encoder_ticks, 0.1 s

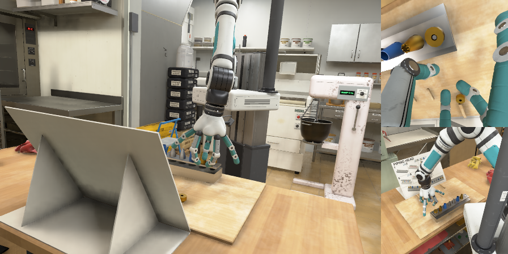R joints -54 39 105 -12 39 12, 390 391 100, 8 -12 -99, 62 78 -5, 38, tips 0 -27 146, 104 -34 137, 18 21 145, -14 22 146, -107 -35 134. Torso joints 821. Base. Camera 830 1071 361, -48 -85 -19, -87 48 6
1439,2496,3242,1909,2495,2181,38,0,-27,146,104,-34,137,18,21,145,-14,22,146,-107,-35,134,821,0,0,2048

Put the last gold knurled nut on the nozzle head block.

1463,2529,3191,1933,2476,1950,39,0,-26,146,112,-36,130,17,22,147,-16,23,146,-111,-36,130,821,0,0,2048
